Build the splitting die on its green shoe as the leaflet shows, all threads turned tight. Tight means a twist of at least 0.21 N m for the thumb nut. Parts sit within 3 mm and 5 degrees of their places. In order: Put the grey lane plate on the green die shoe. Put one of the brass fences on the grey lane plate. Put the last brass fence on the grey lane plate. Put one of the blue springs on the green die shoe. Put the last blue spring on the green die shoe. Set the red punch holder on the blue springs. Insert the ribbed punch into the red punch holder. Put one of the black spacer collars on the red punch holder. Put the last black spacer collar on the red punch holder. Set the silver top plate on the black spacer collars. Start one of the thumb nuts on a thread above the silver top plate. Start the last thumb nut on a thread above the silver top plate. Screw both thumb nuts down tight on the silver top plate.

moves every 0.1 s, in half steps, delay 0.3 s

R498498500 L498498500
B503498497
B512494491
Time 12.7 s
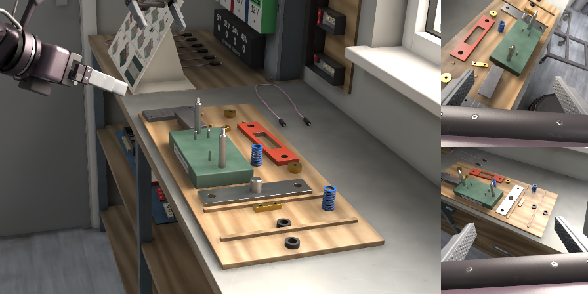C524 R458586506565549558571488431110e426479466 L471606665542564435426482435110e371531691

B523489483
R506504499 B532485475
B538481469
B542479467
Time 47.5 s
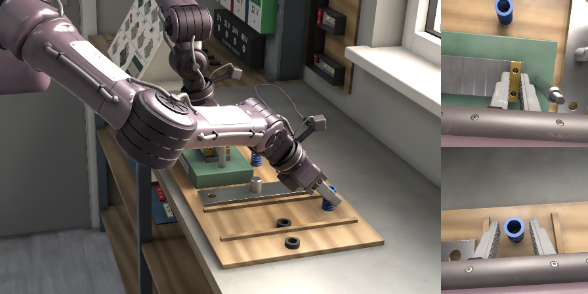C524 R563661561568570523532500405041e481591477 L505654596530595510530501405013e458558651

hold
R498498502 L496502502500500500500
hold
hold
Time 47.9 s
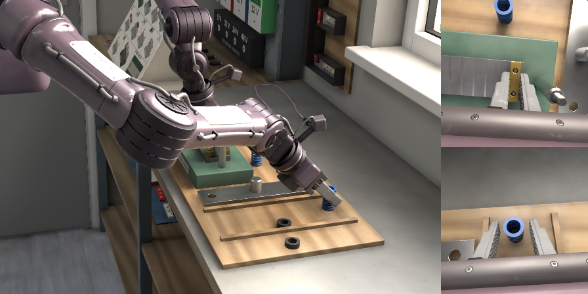C524 R563661561567570523532500405036e481591477 L505655596530595510530501405013e458559651

L498496500
L498476500
L500450502500502498500
L502426508500506496500
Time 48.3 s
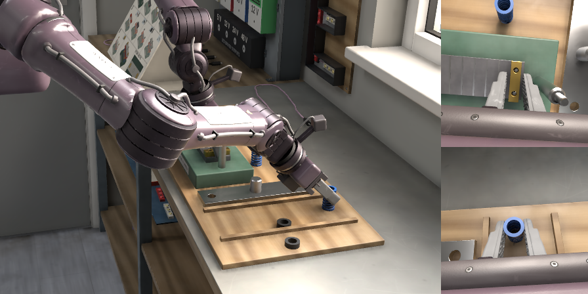C524 R563661561567570523532500405025e481591477 L505655596530595510530500405021e458559651

R496496502 L508414510500512494519e485444519
R494482502 L513426519502518490500e481442521
R490466504 L517446523503524488500
R477456511 L519466527503530486500
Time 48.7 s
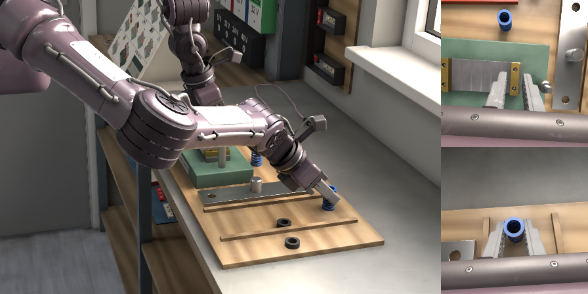C524 R563661561567570523532500405025e481591477 L506643597533594509527500404021e457554654

R459450522500498500500 L523480529501532484500
R443444529 L523492531501532484500
R432442535500498500500 L523498529499532482500
R426444537 L521504527497532482500
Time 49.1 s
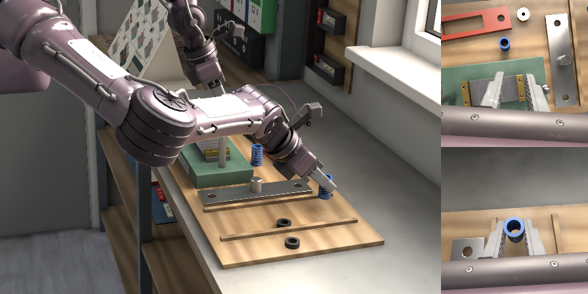C524 R559654563567570524533500405025e481589476 L511632602543590503507500400036e451544661

R422448539500498500500 L521510527497532484500
R422450541e513506527 L521514525497534484500
R420454540498498500500 L521516525495534484500
R418456540 L521520527493532484500
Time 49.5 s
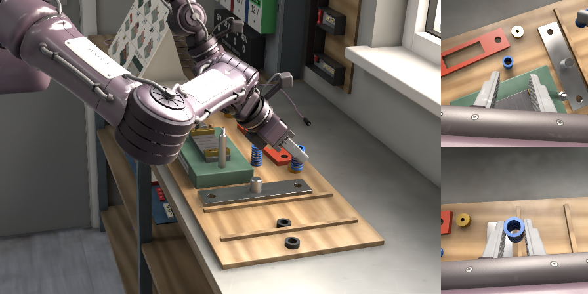C524 R544642570567570525534501406025e480589475 L516633608553584491483500401040e442546672

R420460540500498502500 L519522525493532486500
R438468533e525508567 L513516517495524488500
R453478526500500500500e550446552 L508512510496516492500
R459484520500500500500e562390545 L506510506498512494500
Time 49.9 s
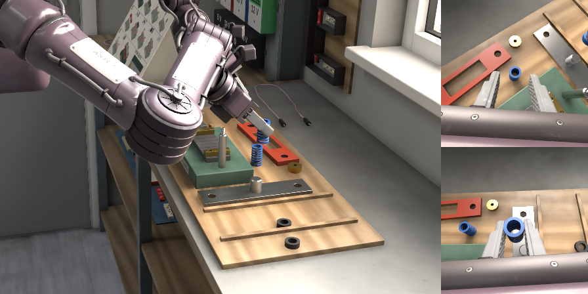C524 R527632579567570526536500407025e483592482 L521637614558577473459499409040e433551681

R463486516e554374546 L504510506498510496500
R459488516e538384554 L504512506496510496500
R457494516e523402559 L504514506496510496500
R467502513500498500500e512440545 L502510504498506496500
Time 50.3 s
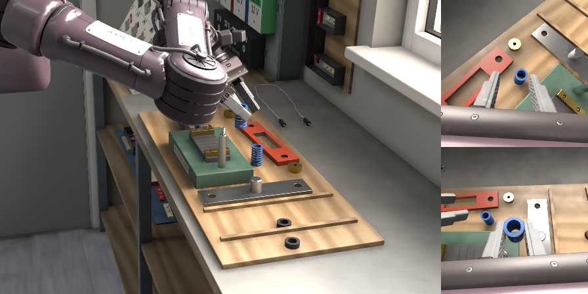C524 R517628585567569527537501407025e492582495 L523640616558573464448500415040e430555684

R480510507e505476522 Le506504500
R490506502
hold
R496502496
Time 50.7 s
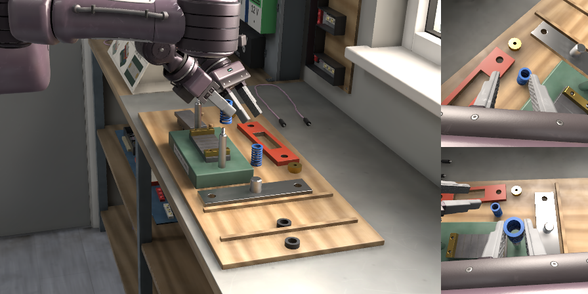C524 R510628588566570527538500407025e498561506 L524644618558570459443499418040e429557684

hold
hold
hold
hold
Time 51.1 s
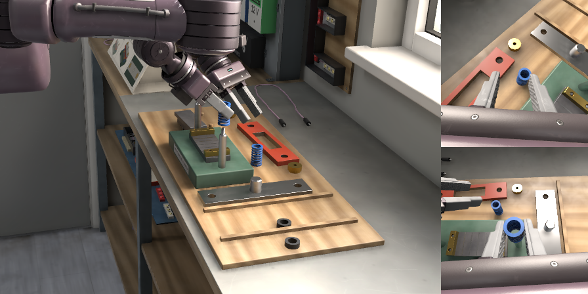C524 R509628588566570527538501407025e498560507 L525643618558570459443499418040e430556684

L498498494
hold
hold
hold
R496510498e500496500
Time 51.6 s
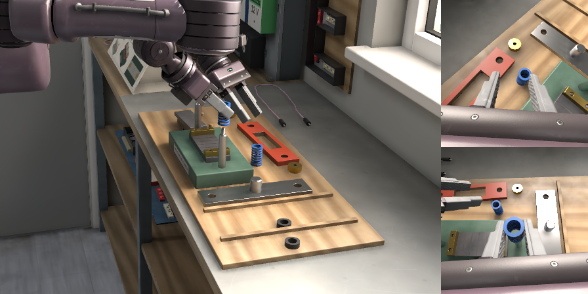C524 R509628588566570527538501407025e498561507 L525643617558570459443499418040e430556684

R496520496e500496500
R498520496
R498518498
R496514498
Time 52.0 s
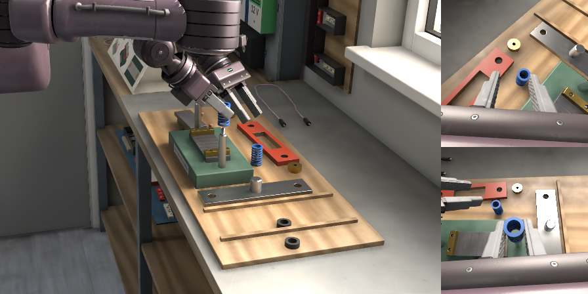C524 R509629588566570527538501407025e498560507 L524643617558570459443499418040e430557684

R496512498
R498514500
R498516500
R498522498
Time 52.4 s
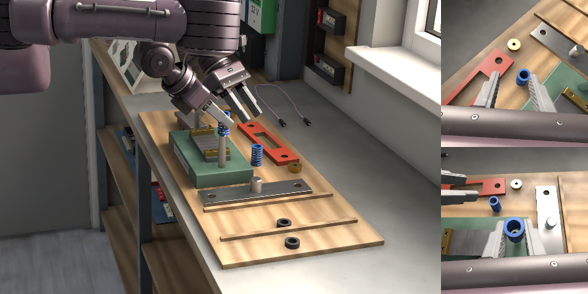C524 R509633588566570527538501407025e498561507 L525643617558570459443499418040e430557684

R498530498
R498538498
R498542498
R498542498
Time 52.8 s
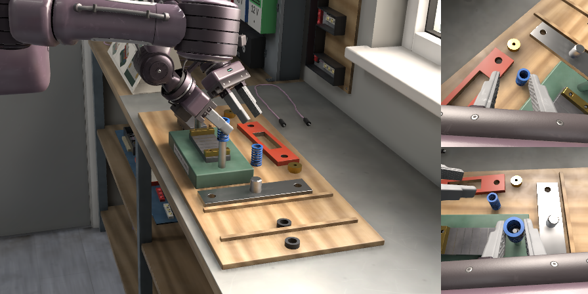C524 R509637588566570527538501407025e497564507 L524643617558570459443499418040e430557684

R498538498
R498528498e500500506
R498518500e498496508
R498510500e500498504
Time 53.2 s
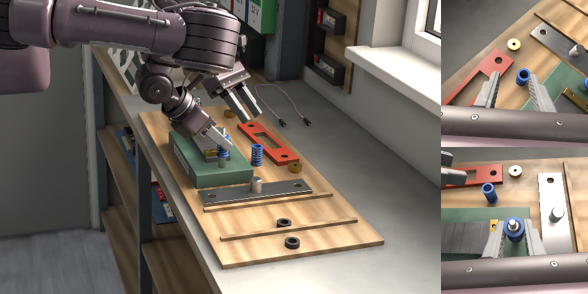C524 R509647588566570527538501407025e497568506 L524643617558570459443499418040e430557684

R498508498500500500510e500498502
R498504498500500500509e500498502
hold
hold
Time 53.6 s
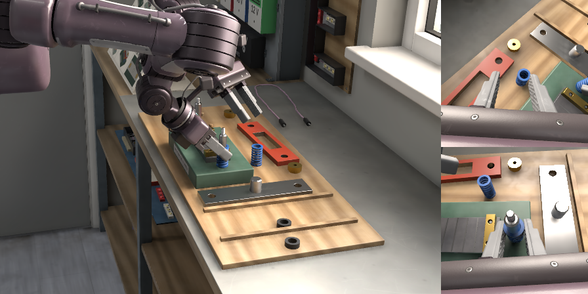C524 R509652588566570527538501407025e497568507 L524643617558570459443499418040e430557684

L500498498
hold
R496494500 L498500496
R496474500 L503508486
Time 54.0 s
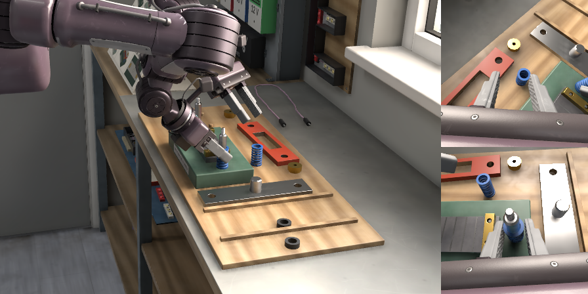C524 R509653588566570527538501407034e497568507 L524643617558570459443499418040e430557684

R498448498 L507516472502502500500
R500424494 L510522466
R503412488500502500508e504452498 L507526468
R509422474e501426488 L505524476
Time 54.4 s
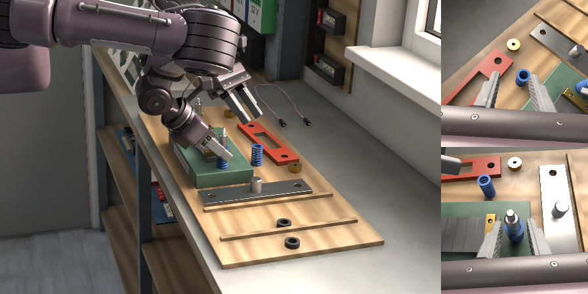C524 R509651588566570527538501407034e497568507 L525644616558570459443499418040e431557683

R518440459498500500500e494430456 L503520486
R529466437498500502500 L500510492
R538490420e467498378 L498502496
R542510408500502502500e452520366
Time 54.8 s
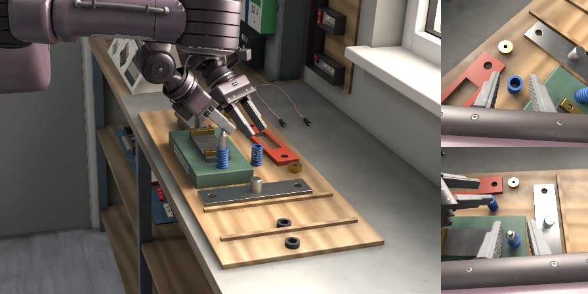C524 R510634585566570527537501407037e497558505 L527650610558571459442500418040e436560679

R542524404498502502500e440518375
R542534408498502502500e435514393
R540542412e432516407
R540546414
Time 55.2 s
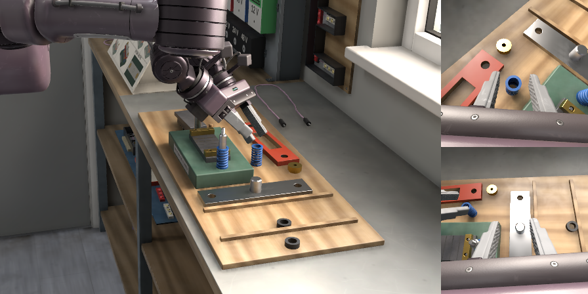C524 R517630571565571526537500407042e490555481 L527651609558571459442500418040e437562678

R540548416500500500500
R540552416500500502500
R538554420498500502500
R533550429
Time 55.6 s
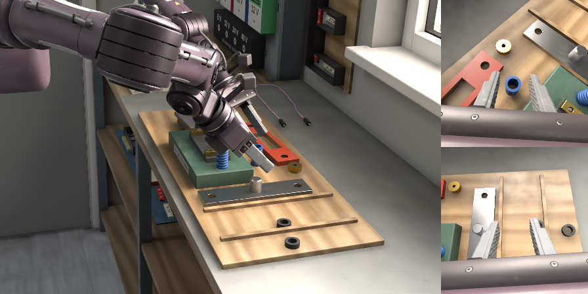C524 R528640548565572524535500406042e475559459 L527651609558571459442500418040e437561678

R525546443500502500500
R518536461500502500500
R511524474e498514500
R503512488
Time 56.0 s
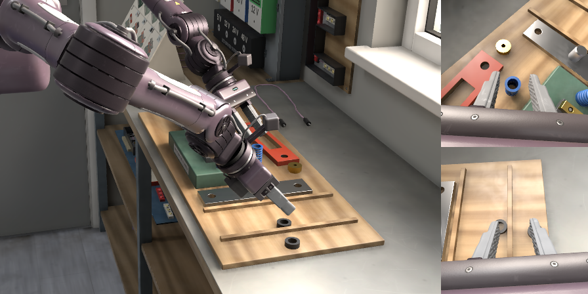C524 R537652531564573524535500406042e466562452 L527651609558571459442500418040e437561678

hold
hold
hold
hold
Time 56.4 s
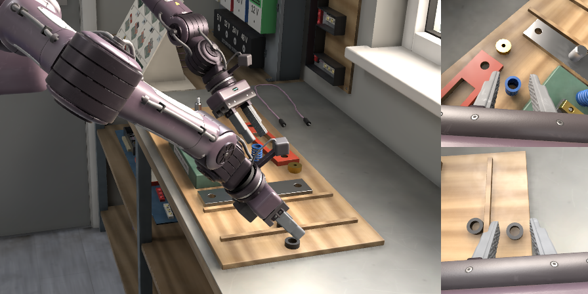C524 R540659524564573523534500406042e464564451 L527651609558571459442500418040e437562678

hold
L498498502
L498500504
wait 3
L502512498
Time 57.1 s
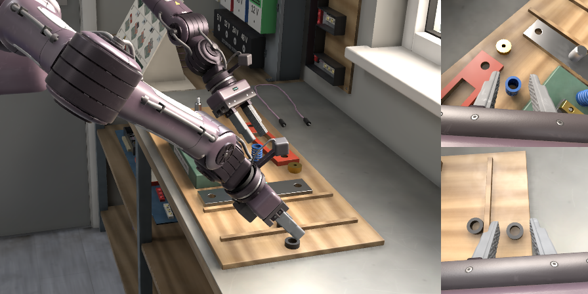C524 R540658524564573523534500406042e464564451 L528651609558571459442500418040e437562678

L506526494500498502500
L502528496
L500524500500500500500
L498518502
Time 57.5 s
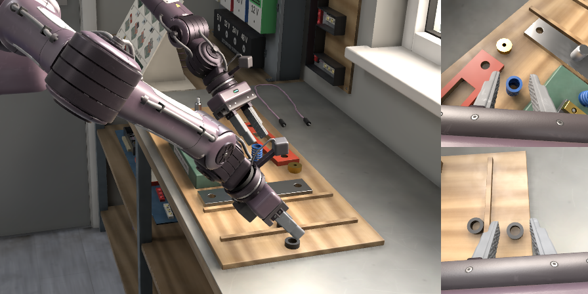C524 R540658524564573523534500406042e464564451 L528653609558571459443500418040e438562678

L496512500
L496506502
hold
hold
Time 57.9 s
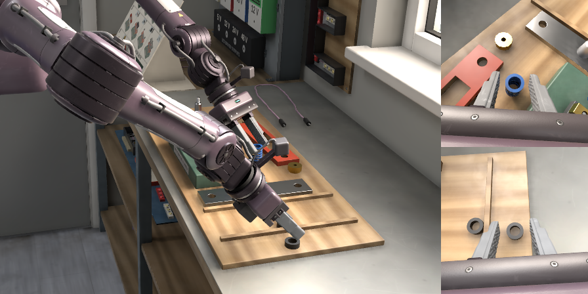C524 R540658524564573523534500406042e464564451 L529658608557571460443499418040e440566676

hold
L498498502500500500460
hold
hold
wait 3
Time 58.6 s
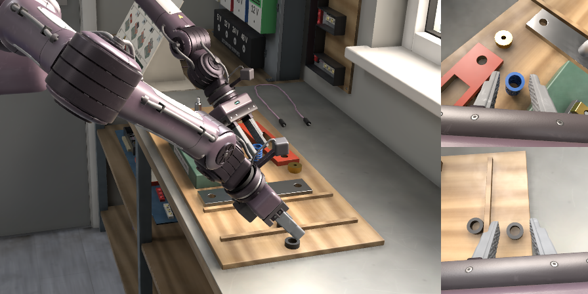C524 R540658524564573523534500406042e464564451 L529659608557571460443499418040e440566676

L498488500
L496472502
L486452509
L471436519
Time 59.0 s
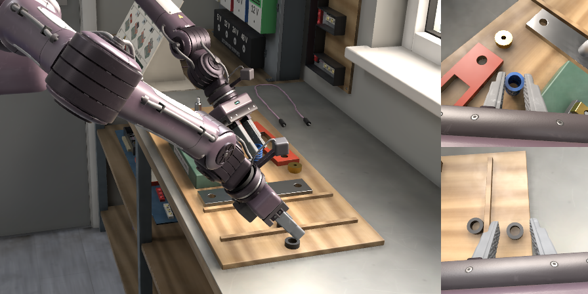C524 R540658524564573523534500406042e464564451 L529659608557571460443499418024e440566676

L457428530
L442426537500498500500e440456539
L434426543e424458543
L430430545e414468540
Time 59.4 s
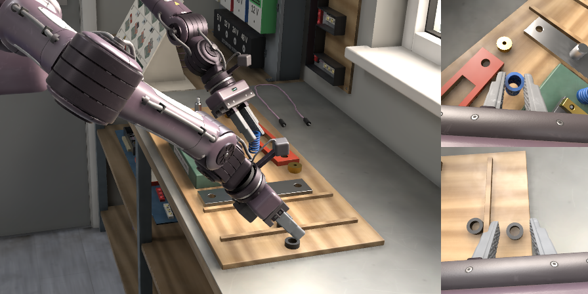C524 R540659524564573523534500406042e464564451 L527652609557571460443500418024e435561680

L428438547498500500500e406478536
L426444551
L430456547500498500500
L440474537
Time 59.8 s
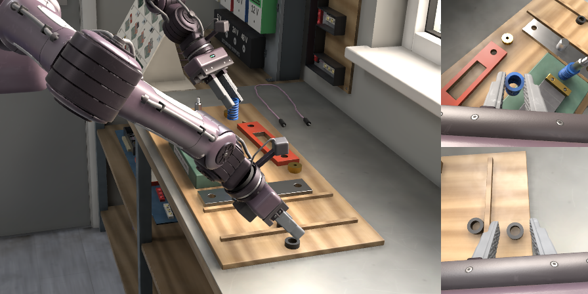C524 R540658524564573523534500406042e465564451 L512634619558571461444500417024e418552690

L457492526
L473508517
L488512509
hold
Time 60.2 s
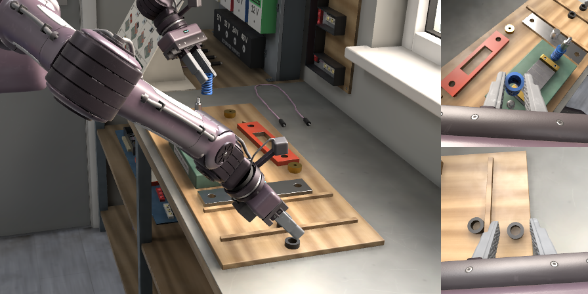C524 R540658524564573523534500406042e465564451 L498624629559571461445500416024e396552695

hold
hold
L496498500
hold
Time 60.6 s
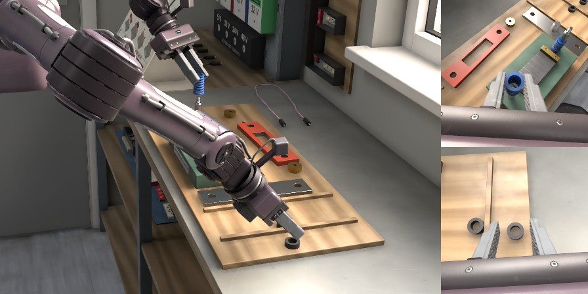C524 R540658524564573523534500406042e465564451 L495626631559571461445500417024e392554695

L498506500
L498518500
L498524500
L498520500
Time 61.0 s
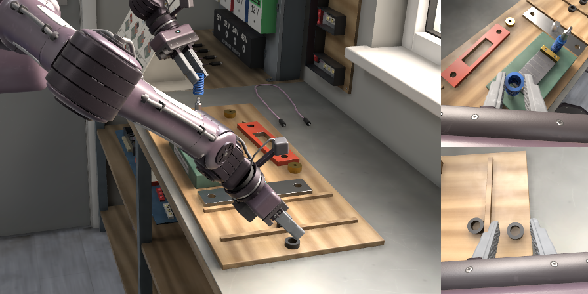C524 R540658524564573523534500406042e465564451 L494626631559571461445500417024e391554695

L498516500
L496512500
L496512500e504514500
L498514500e506516500
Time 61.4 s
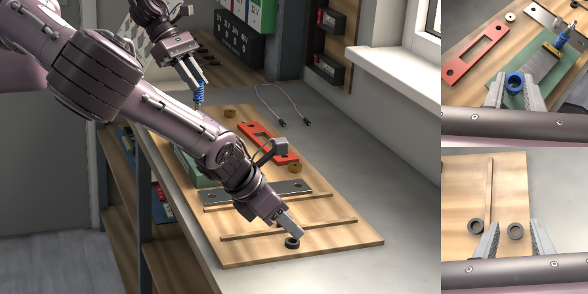C524 R540658524564573523534500406042e465564451 L495630631558571461445500417024e393555695

L498520500e508512500
L498526500
L498534500
L498542500
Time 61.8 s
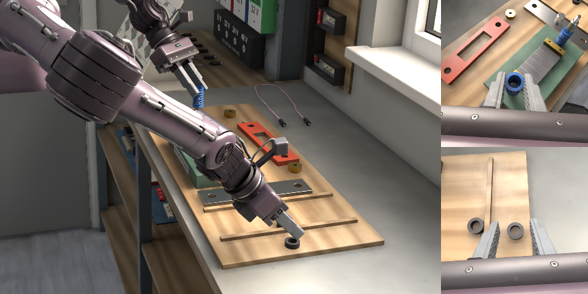C524 R540658524564573523534500406042e465564451 L494634631559571461445500417024e393557696

L496544500
L496542500
L498532500
L498522500
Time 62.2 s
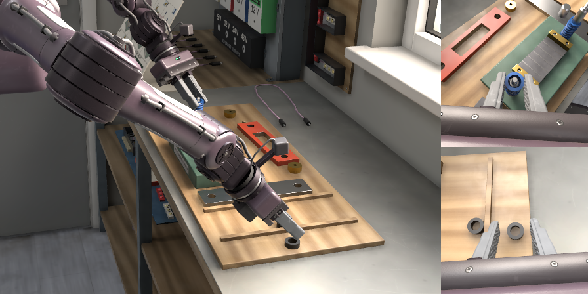C524 R540658524564573523534500406042e465564451 L494643631558571461445500417024e396559695

L498514500
L498510500
L498506500500500500512e502508500
Le500508500
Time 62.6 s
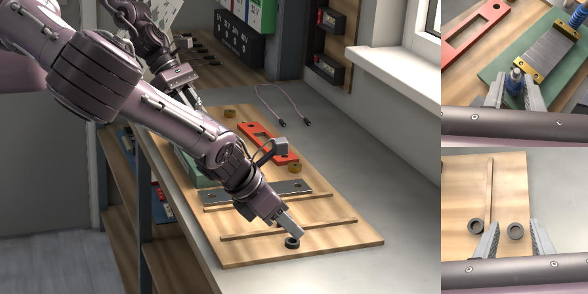C524 R540658524564573523534500406042e465564451 L494650631559571461445500417024e399562695

hold
hold
hold
hold
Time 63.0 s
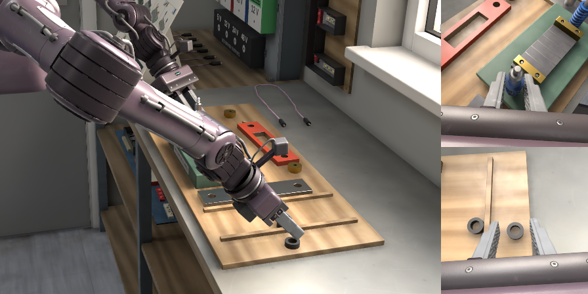C524 R540658524564573523534500406042e465564451 L494651631559571461445500417024e399563695

L498486500500500498534
L498462500
L502438500500502500500
L510424500500506502500
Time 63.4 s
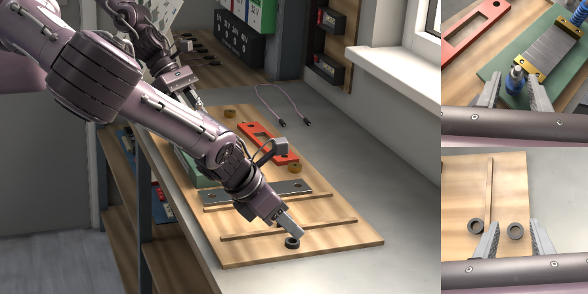C524 R540658524564573523534500406042e465564451 L494651631559571461445500417042e399563695

L526430503502510502500
L540450504502516502500
R500500500 L554478506504524504500
L568506507506532504500
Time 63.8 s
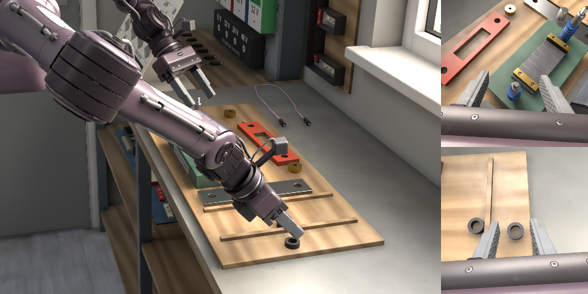C524 R540658524564573523534500406042e465564451 L496637632557571459442500418070e395560695

L578528509506534504500e605490473
L578544509506534504500e614498457
L576554509506534504500e614512449
L572564511506532502500e613522435
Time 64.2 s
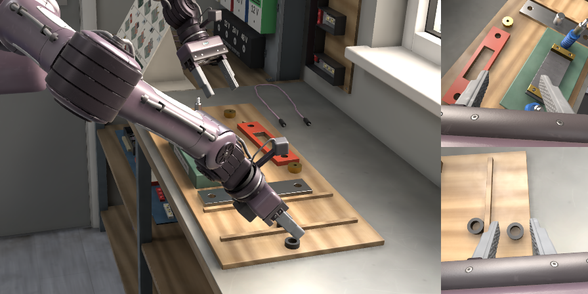C524 R540658524564573523534500406042e465564451 L510635633546574451427500432070e408557693

Re504500502 L566566511506528502500e603532425
L554562510504522500500e587538428
L536552508504516500500
L522534505504510500500
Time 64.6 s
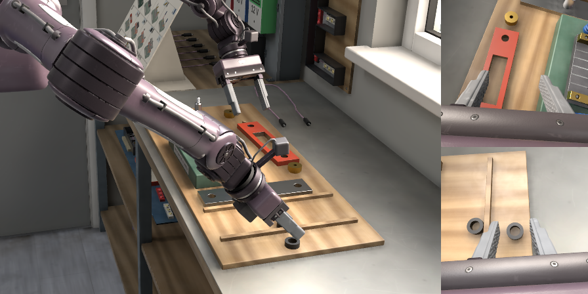C524 R540658524564573523534500406042e465563451 L527647635530577444412500452070e432558682

L510522504502504500500
L502510504
L498502502500500498500
hold
